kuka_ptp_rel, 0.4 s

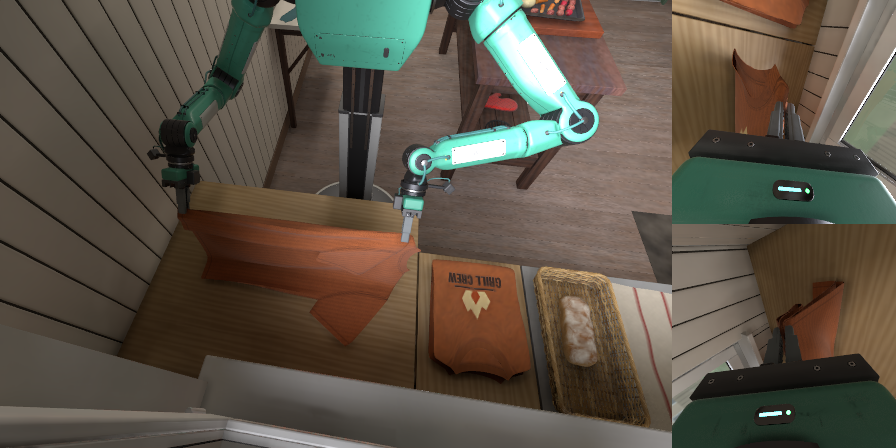R joints -8 32 10 114 31 -68 95, 538 -443 1090, 64 0 -77, -77 0 -64, 5. L joints 46 48 -81 122 14 -75 -10, 535 186 1088, 64 0 -77, 77 0 64, 4. Torso joints 930. Base. Camera 980 77 1871, -50 -9 -86, -16 99 -1

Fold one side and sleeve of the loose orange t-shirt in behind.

R: PTP_REL {A1 0.06, A2 0.01, A3 -0.02, A4 -0.17, A5 0.04, A6 0.09, A7 -0.07}
R: GRIP(3.7)
L: GRIP(3.3)
